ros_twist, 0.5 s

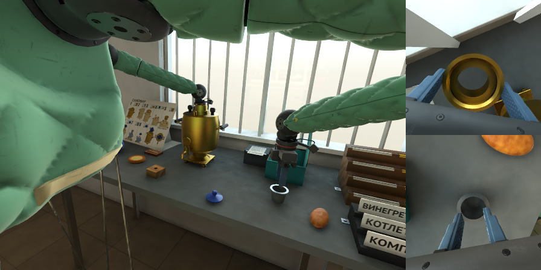R 568 -440 87, 0 1 -100, -94 -34 0, 34. L 935 49 137, 12 -10 -99, -58 -82 1, 93. Base. Camera -143 -465 437, 87 41 -28, 44 -90 3

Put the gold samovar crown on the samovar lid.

right_twist: {linear: {x: 0.000, y: -0.001, z: -0.001}, angular: {x: 0.00, y: 0.00, z: 0.00}}
right_gripper: {position: 0.034}
left_twist: {linear: {x: -0.005, y: 0.022, z: 0.110}, angular: {x: 0.02, y: 0.00, z: 0.14}}
left_gripper: {position: 0.085}
cmd_vel: {linear: {x: 0.000, y: 0.000}, angular: {z: 0.000}}
